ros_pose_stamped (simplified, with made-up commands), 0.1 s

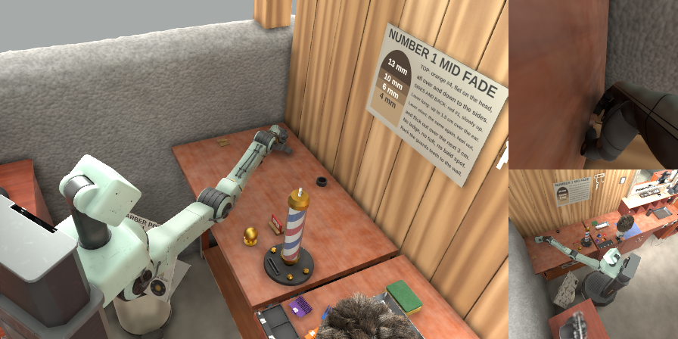R 1029 4 766, 65 -48 -58, 60 80 0, 18, tips 22 30 128, 23 81 130, 8 52 90, -13 49 80. Base. Camera -323 -575 1836, 68 37 -64, 51 -86 5
pose: {position: {x: 1.0288, y: 0.0035, z: 0.7657}, orientation: {x: 0.280, y: 0.845, z: -0.142, w: 0.433}}
gripper: {position: 0.0176}
thumb: {thumb_x: 0.0221, thumb_y: 0.0300, thumb_z: 0.1284}
index: {index_x: 0.0232, index_y: 0.0811, index_z: 0.1305}
middle: {middle_x: 0.0080, middle_y: 0.0522, middle_z: 0.0897}
ring: {ring_x: -0.0132, ring_y: 0.0488, ring_z: 0.0800}
base: {forward: 0.0000, left: 0.0000, turn_left: 0.000}

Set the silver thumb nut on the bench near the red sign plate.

pose: {position: {x: 1.0290, y: 0.0036, z: 0.7650}, orientation: {x: 0.281, y: 0.845, z: -0.142, w: 0.433}}
gripper: {position: 0.0136}
thumb: {thumb_x: 0.0221, thumb_y: 0.0313, thumb_z: 0.1284}
index: {index_x: 0.0232, index_y: 0.0761, index_z: 0.1305}
middle: {middle_x: 0.0073, middle_y: 0.0522, middle_z: 0.0893}
base: {forward: 0.0001, left: 0.0001, turn_left: 0.000}
